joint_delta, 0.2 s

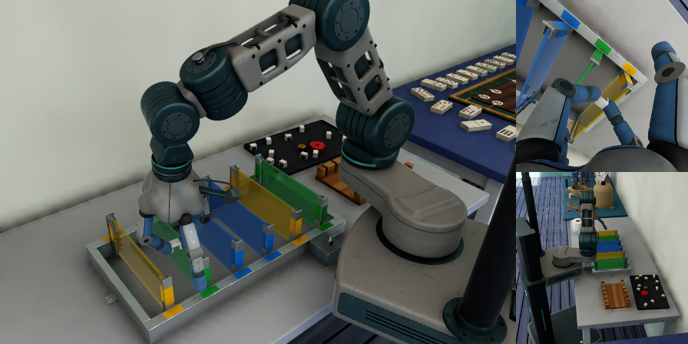R joints 32 -97 27 92 12 61 -8, 421 265 146, 9 -5 -99, 48 88 0, 11, tips 0 -15 155, 97 0 156, 0 15 155, -97 0 156. Torso joints 584. Base. Camera 1 741 692, 40 -74 -54, -87 -49 2

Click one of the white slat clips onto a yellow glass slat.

R450522537466503495475489t500524485i500500500m500461469r500500500 B500500500
